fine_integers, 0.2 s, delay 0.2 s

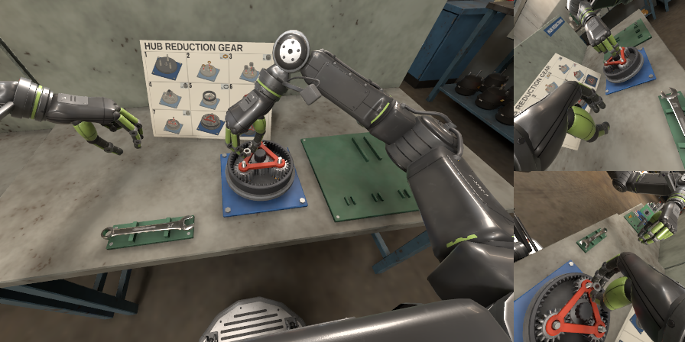R 456 -43 138, 0 0 -100, -27 96 0, 11, tips 16 32 124, 23 58 125, 6 58 125, -10 42 56, -22 42 51. L 479 224 170, 6 -17 -98, -34 93 -18, 26, tips 15 -26 124, 23 -67 126, 6 -67 125, -10 -40 66, -21 -39 59. Base. Head -9 50. Camera 99 -10 488, 63 -10 -77, -16 -99 0
45599,-4315,13778,4234,-31088,-15,1105,1552,3191,12377,2339,5830,12504,595,5761,12483,-971,4216,5630,-2196,4168,5130,47865,22355,17024,-5366,30561,-2737,2554,1504,-2650,12432,2335,-6702,12564,612,-6706,12512,-992,-4013,6571,-2093,-3859,5934,0,0,0,-1569,8742

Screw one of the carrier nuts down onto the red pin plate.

45162,-3214,12873,4909,-30975,1,0,1639,4151,12113,2242,5291,12319,643,5330,12305,-984,4147,5647,-2136,4093,5203,47868,22287,17024,-5367,30561,-2717,2569,1497,-2655,12436,2331,-6696,12566,611,-6792,12544,-999,-3987,6508,-2057,-3864,5939,-11,-1,-1,-1565,8740
